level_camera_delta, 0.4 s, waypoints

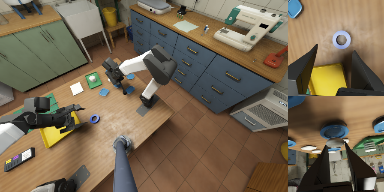R -211 586 472, -44 75 50, -75 1 -66, 37. L -337 524 180, 24 90 36, 28 29 -91, 75. Camera 1489, 0 86 51, 100 0 0

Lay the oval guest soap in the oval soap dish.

R499516499499501501497
